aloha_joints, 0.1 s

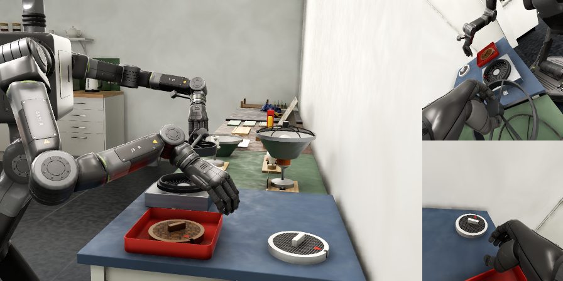R joints 20 38 -30 106 -5 -82 94, 517 -330 107, 39 4 -92, 54 -82 20, 28, tips 15 25 125, 21 69 126, 4 68 125, -12 69 121, -28 71 109. L joints 77 47 -84 70 -60 76 97, 497 253 169, 0 0 -100, 14 99 0, 34, tips 14 -22 124, 21 -70 125, 4 -72 125, -13 -65 121, -28 -67 109. Torso joints 397. Base. Camera 316 -1291 461, 16 97 -19, 99 -16 2
[1.338, 0.827, -1.474, 1.221, -1.050, 1.321, 1.696, 0.35, 0.014, -0.022, 0.124, 0.021, -0.070, 0.125, 0.004, -0.072, 0.125, -0.013, -0.065, 0.121, -0.028, -0.067, 0.109, 0.341, 0.658, -0.518, 1.844, -0.093, -1.423, 1.634, 0.29, 0.015, 0.025, 0.125, 0.021, 0.069, 0.126, 0.004, 0.068, 0.125, -0.012, 0.069, 0.121, -0.028, 0.071, 0.109, 0.397, 0.000, 0.000, 0.000]

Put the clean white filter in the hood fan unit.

[1.337, 0.828, -1.474, 1.222, -1.049, 1.321, 1.696, 0.20, 0.015, -0.041, 0.119, 0.020, -0.059, 0.122, 0.004, -0.063, 0.122, -0.013, -0.066, 0.121, -0.028, -0.067, 0.109, 0.463, 0.631, -0.521, 1.637, -0.027, -1.282, 1.555, 0.30, 0.015, 0.025, 0.125, 0.021, 0.069, 0.126, 0.004, 0.068, 0.125, -0.013, 0.070, 0.121, -0.027, 0.071, 0.109, 0.397, 0.000, 0.000, 0.000]
